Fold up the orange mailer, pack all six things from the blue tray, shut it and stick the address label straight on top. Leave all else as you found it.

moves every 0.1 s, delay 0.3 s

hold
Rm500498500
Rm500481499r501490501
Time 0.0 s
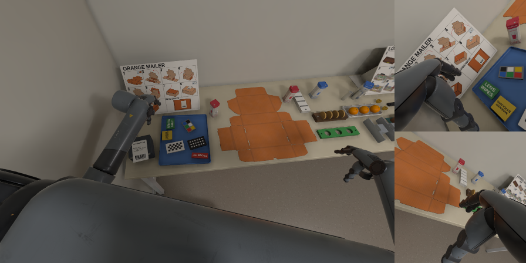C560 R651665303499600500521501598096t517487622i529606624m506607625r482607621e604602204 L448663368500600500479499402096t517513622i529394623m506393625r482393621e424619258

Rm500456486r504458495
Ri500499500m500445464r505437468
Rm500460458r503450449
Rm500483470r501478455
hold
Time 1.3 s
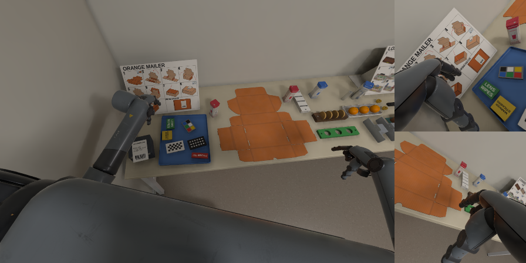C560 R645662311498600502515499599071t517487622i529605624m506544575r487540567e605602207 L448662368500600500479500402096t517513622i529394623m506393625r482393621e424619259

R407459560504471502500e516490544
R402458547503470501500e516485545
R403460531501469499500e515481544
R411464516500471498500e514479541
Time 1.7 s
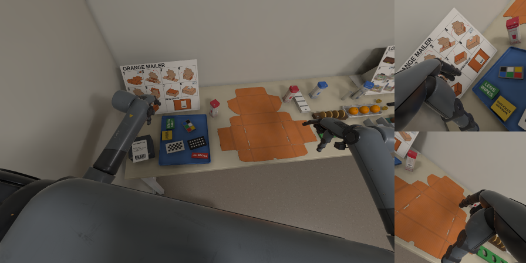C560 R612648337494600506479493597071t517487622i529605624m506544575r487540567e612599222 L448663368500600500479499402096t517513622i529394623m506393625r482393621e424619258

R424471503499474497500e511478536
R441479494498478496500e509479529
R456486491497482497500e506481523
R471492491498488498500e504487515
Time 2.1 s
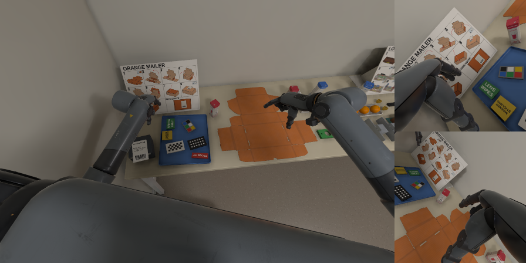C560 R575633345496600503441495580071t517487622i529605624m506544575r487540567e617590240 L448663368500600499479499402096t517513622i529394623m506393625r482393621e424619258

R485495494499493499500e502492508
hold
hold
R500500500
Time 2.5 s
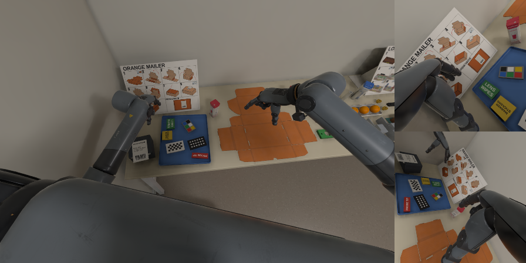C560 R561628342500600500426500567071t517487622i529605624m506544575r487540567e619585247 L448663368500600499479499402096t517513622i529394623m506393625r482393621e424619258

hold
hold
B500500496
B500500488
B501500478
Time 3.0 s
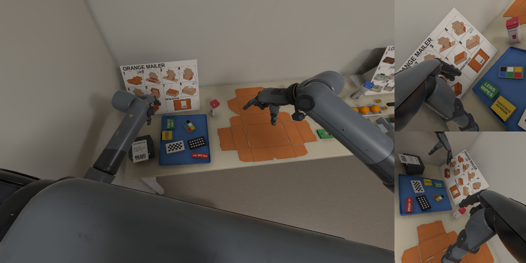C560 R561628342500600500426500567071t517487622i529605624m506544575r487540567e619585247 L448663368500600500479499402096t517513622i529394623m506393625r482393621e424619258

B501500469
R502500499 L502499500 B501500462
R502500499 B501500455
B501500449
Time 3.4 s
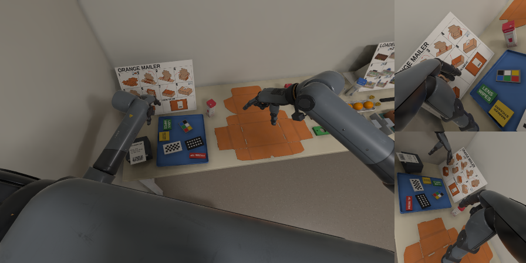C560 R561628342500600500426500567071t517487622i529605624m506544575r487540567e620585247 L448663368500600500479500402096t517513622i529394623m506393625r482393621e424619258

L501500500 B501500443
B501500437
R501500500 B502500431
B502500426
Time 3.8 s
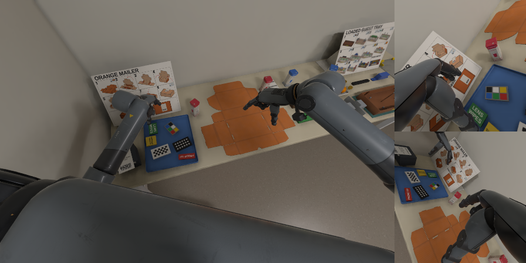C560 R561628342500600500426500567071t517487622i529605624m506544575r487540567e619584247 L448663368500600500479499402096t517513622i529394623m506393625r482393621e424619258

L501500500 B502500423
R501500499 B502500419
B502500417
B502500415
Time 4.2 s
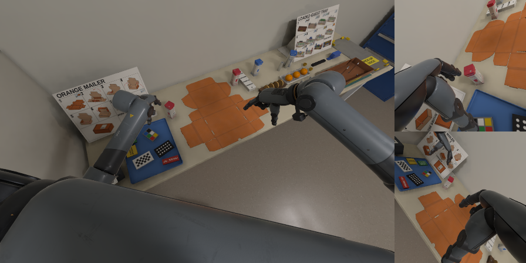C560 R561628342500600500426500567071t517487622i529605624m506544575r487540567e619584246 L448663368500600499479499402096t517513622i529394623m506393625r482393621e424619258

B502500414
B502500414
B502500416
B502500418
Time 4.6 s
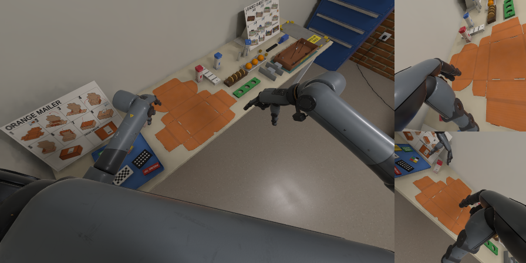C560 R562628341500600500426500567071t517487622i529605624m506544575r487540567e620584246 L448663368500600499479499402096t517513622i529394623m506393625r482393621e424619258

B501500421
B501500423
B502500428
B502500433
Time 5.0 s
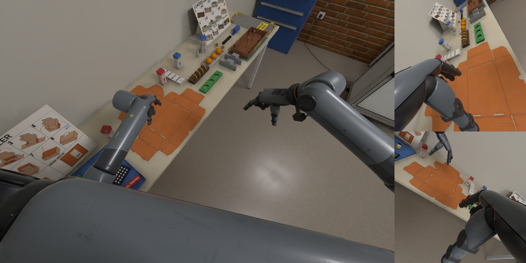C560 R561629341500600500426500567071t517487622i529605624m506544575r487540567e619584246 L448663368500600499479499402096t517513622i529394623m506393625r482393621e424619258

R499500501 B502500438
L499500500 B501500445
B501500453
B501500460
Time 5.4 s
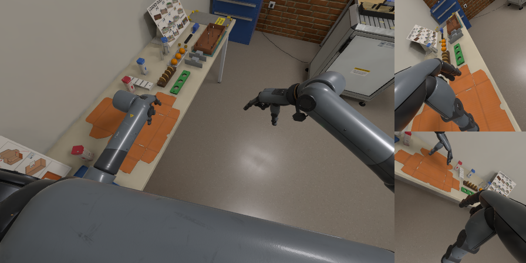C560 R561628342500600500426500567071t517487622i529605624m506544575r487540567e619584247 L448663368500600499479499402096t517513622i529394623m506393625r482393621e424619258

B501500466
R499500500 L499500500 B501500474
L499500500 B501500482
R498500501 L498500500 B500500491
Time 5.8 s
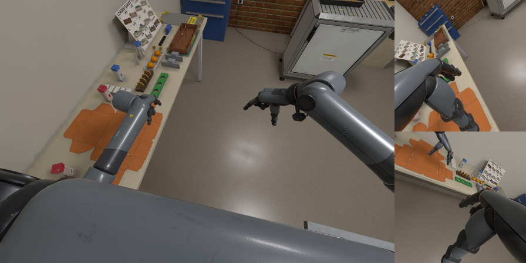C560 R561628342500600500426500567071t517487622i529605624m506544575r487540567e619584247 L448663368499600500479499402096t517513622i529394623m506393625r482393621e424619258

hold
hold
hold
hold
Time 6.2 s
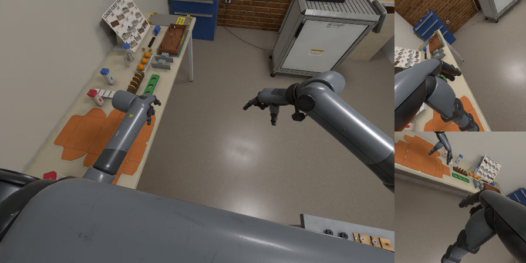C560 R561629342500600500426500567071t517487622i529605624m506544575r487540567e619585247 L447663368499600499479499402096t517513622i529394623m506393625r482393621e424619258

hold
hold
B504500500
B511500502
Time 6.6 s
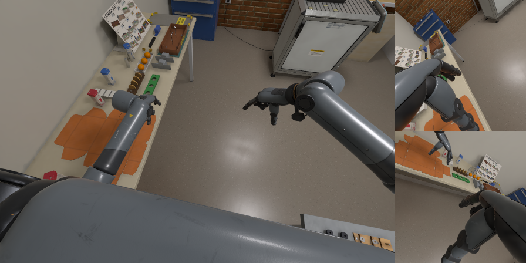C560 R561628342500600500426500567071t517487622i529605624m506544575r487540567e619585247 L448663368500600500479499402096t517513622i529394623m506393625r482393621e424619258

B520500503
B528500505
B535500506
B542500508
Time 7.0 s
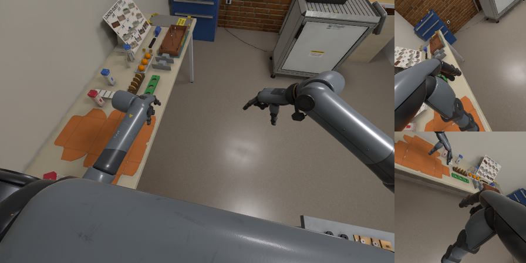C560 R561628342500600501426499567071t517487622i529605624m506544575r487540567e620585249 L448662369500600500479500402096t517513622i529394623m506393625r482393621e424619260

B549500509
B554501510
B559501511
B563501511
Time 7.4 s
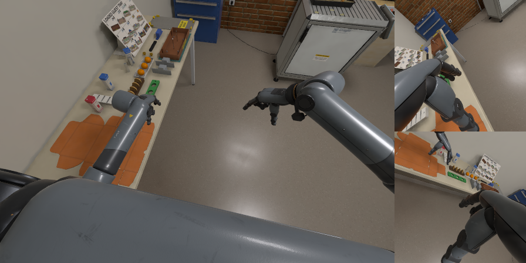C560 R561628342500600500426500567071t517487622i529605624m506544575r487540567e619585247 L448663368500600500479500402096t517513622i529394623m506393625r482393621e424619259

B566501510
B568501512
B569501512
B569501512
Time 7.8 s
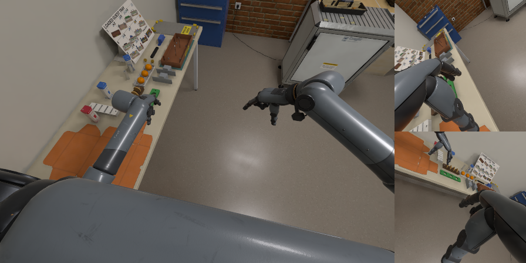C560 R561628342500600500426500567071t517487622i529605624m506544575r487540567e619585247 L448663368500600500479500402096t517513622i529394623m506393625r482393621e424619258

B568501512
B568501512
B565501511
B561500510
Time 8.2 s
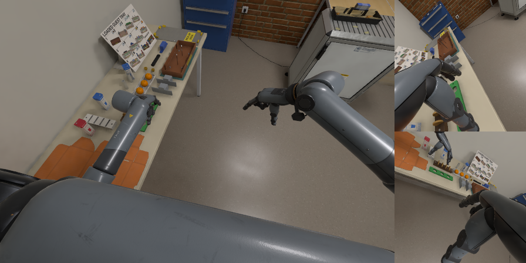C560 R561628342500600500426500567071t517487622i529605624m506544575r487540567e619585247 L448663368500600500479499402096t517513622i529394623m506393625r482393621e424619258

B556500509
B550500509
B544500510
B538500507
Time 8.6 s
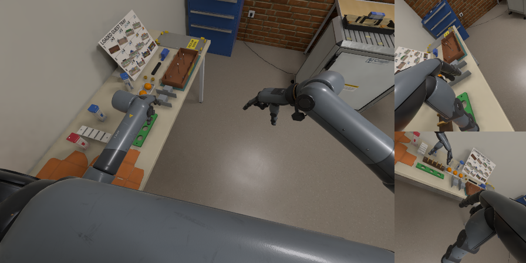C560 R561629342500600500426500567071t517487622i529605624m506544575r487540567e619584246 L448663368500600499479499402096t517513622i529394623m506393625r482393621e424618257

B530500506
B522500505
B514500503
B506500502
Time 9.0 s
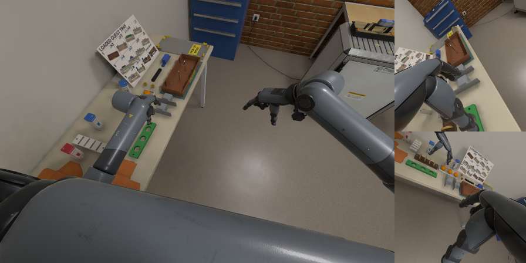C560 R561629342500600500426500567071t517487622i529605624m506544575r487540567e619584246 L448663368500600499479499402096t517513622i529394623m506393625r482393621e424619257

B501500503
B499500509
B499500518
B498500527
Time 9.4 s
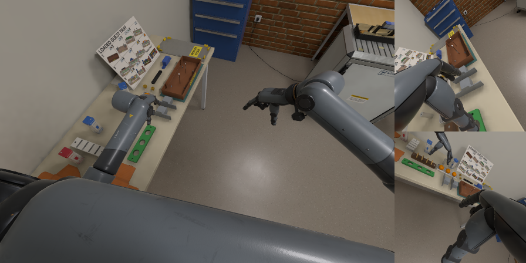C560 R561629342500600500426500567071t517487622i529605624m506544575r487540567e619585247 L448663368500600499479499402096t517513622i529394623m506393625r482393621e424619258

L498501501 B498500533
R498500501 B498500540
B498500546
B497500553
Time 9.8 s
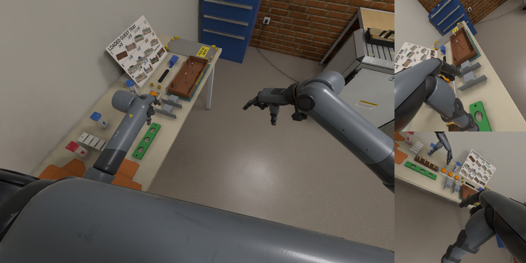C560 R561629342500600500426500567071t517487622i529605624m506544575r487540567e619585247 L447663368499600499479499402096t517513622i529394623m506393625r482393621e424619258

B496500558
R499500500 L499500500 B496500563
B496500568
B496500573
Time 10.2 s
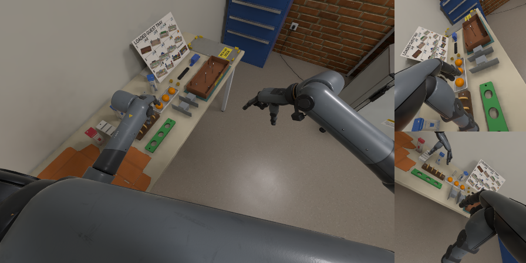C560 R561628342500600500426500567071t517487622i529605624m506544575r487540567e619585247 L447663368500600500479499402096t517513622i529394623m506393625r482393621e424619258

B495500577
B495500580
B495500583
B495500586
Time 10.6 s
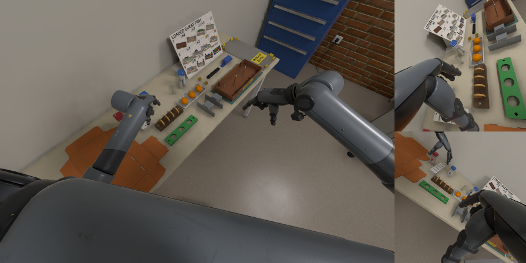C560 R561629342500600500426500567071t517487622i529605624m506544575r487540567e619585247 L447663368500600499479499402096t517513622i529394623m506393625r482393621e424618258

R499500500 L499500499 B495500586
B495500587
B495500587
B495500586
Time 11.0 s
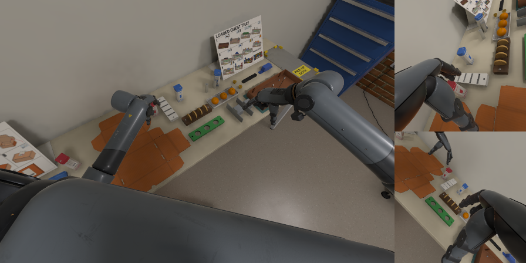C560 R560629342500600500426500567071t517487622i529605624m506544575r487540567e619585247 L447663368500600499479499402096t517513622i529394623m506393625r482393621e424618258

B495500584
B495500581
B495500578
B495500576
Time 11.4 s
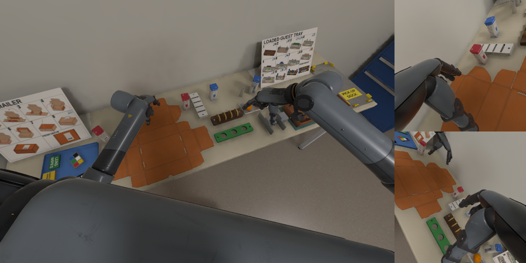C560 R560629342500600500426500567071t517487622i529605624m506544575r487540567e619585247 L447663368500600499479499402096t517513622i529394623m506393625r482393621e424618258

L501500500 B496500572
B496500566
R501500500 B496500560
L501499500 B497500555
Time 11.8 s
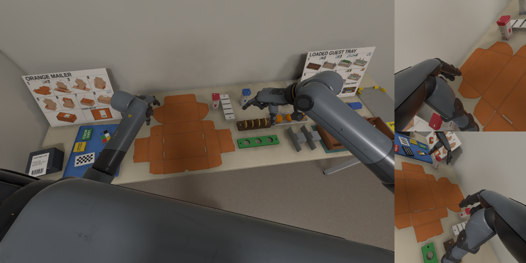C560 R560628342500600500426500567071t517487622i529605624m506544575r487540567e619585247 L447663368500600499479499402096t517513622i529394623m506393625r482393621e424618258

B497500548
B497500541
R501500499 L501500500 B498500534
B499500527
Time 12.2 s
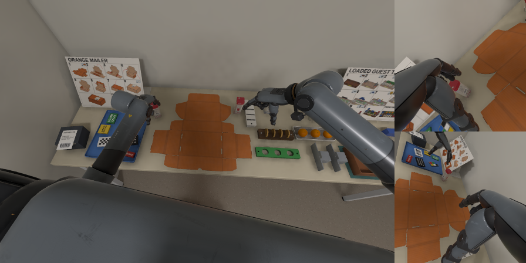C560 R561628342500600500426500567071t517487622i529605624m506544575r487540567e619585247 L447663368500600500479499402096t517513622i529394623m506393625r482393621e424618258

R501500500 L501500500 B499500520
B499500512
R502500500 L502500500
hold
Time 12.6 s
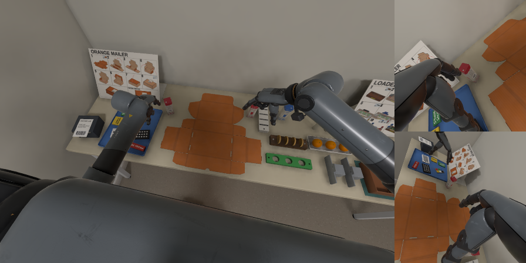C560 R561629342500600500426500567071t517487622i529605624m506544575r487540567e619585247 L447663368500600500479500402096t517513622i529394623m506393625r482393621e424619258

hold
hold
hold
hold
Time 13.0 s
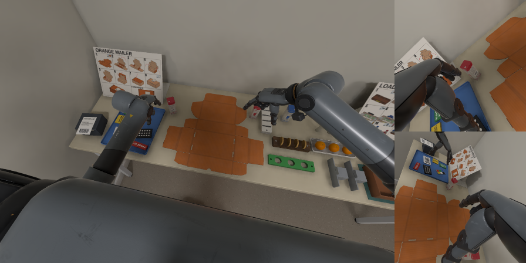C560 R561629342500600500426500567071t517487622i529605624m506544575r487540567e619585247 L448663368500600500479499402096t517513622i529394623m506393625r482393621e424619258

hold
Lm500507500r500502500
Lm500533495r502520501
Lm500555474r504551488
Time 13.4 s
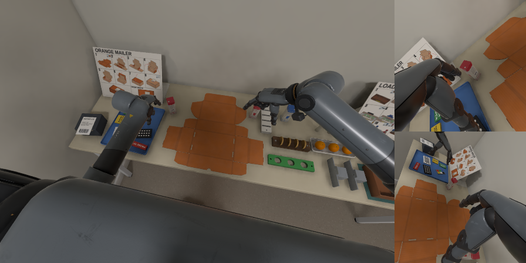C560 R561629342500600500426500567071t517487622i529605624m506544575r487540567e619585247 L448663368500600500479499402096t517513622i529394623m506393625r482393621e424619258

Li500501500m500550458r505561459
Lm500527462r503542450
hold
Lm500502493
